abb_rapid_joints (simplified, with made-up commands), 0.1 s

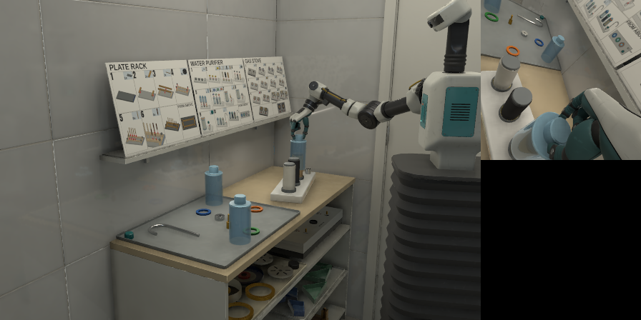R joints 50 49 56 63 -91 -53, 517 -565 245, 1 0 -100, 84 54 1, 21, tips 14 21 124, 15 70 125, 6 45 62, -10 43 56, -22 41 51. Torso joints 425. Base. Camera 376 1602 654, 19 -95 -24, -98 -19 0
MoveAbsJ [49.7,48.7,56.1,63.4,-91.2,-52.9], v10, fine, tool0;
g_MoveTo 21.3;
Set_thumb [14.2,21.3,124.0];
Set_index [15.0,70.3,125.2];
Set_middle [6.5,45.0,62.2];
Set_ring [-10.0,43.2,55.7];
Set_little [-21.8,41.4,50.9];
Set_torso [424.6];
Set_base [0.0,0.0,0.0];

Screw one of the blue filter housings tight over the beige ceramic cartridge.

MoveAbsJ [47.5,48.3,54.9,64.0,-88.5,-54.6], v150, fine, tool0;
g_MoveTo 6.0;
Set_thumb [15.0,35.5,121.1];
Set_index [17.0,56.5,121.9];
Set_middle [6.5,45.0,62.1];
Set_ring [-10.2,43.4,55.6];
Set_little [-21.4,41.4,50.9];
